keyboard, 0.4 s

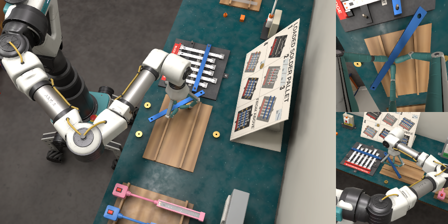R -9 1224 637, -1 100 0, 50 0 -87, 17, tips 0 -18 166, 10 9 165, -9 9 165. Base. Camera 1253, -3 89 46, 100 4 0

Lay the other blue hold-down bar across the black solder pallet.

> d19 w108 q20 x15
